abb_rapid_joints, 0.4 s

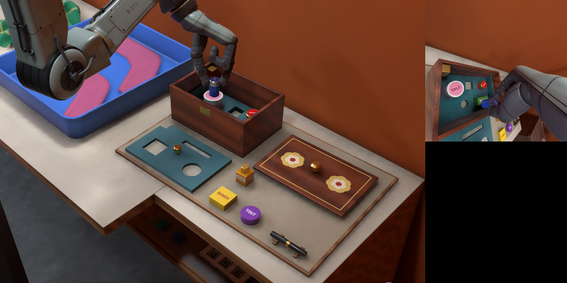R joints -28 -3 107 -40 -95 41, 475 64 162, -18 -29 -94, 89 -45 -3, 10, tips 19 35 148, 21 72 150, 8 54 75, -13 51 67. Torso joints 834. Camera -92 -892 891, 39 67 -64, 86 -51 0
MoveAbsJ [-28.2,-2.5,106.8,-39.5,-94.7,41.4], vmax, fine, tool0;
g_MoveTo 9.6;
Set_thumb [19.4,34.7,148.2];
Set_index [21.1,72.4,150.1];
Set_middle [8.3,54.4,75.4];
Set_ring [-13.4,51.5,67.3];
Set_torso [834.3];

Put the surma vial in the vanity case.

MoveAbsJ [-30.6,-1.1,94.7,-40.7,-89.4,52.6], vmax, fine, tool0;
g_MoveTo 0.0;
Set_thumb [21.2,44.6,146.2];
Set_index [22.1,62.3,147.0];
Set_middle [8.3,53.5,76.0];
Set_ring [-13.3,50.7,67.8];
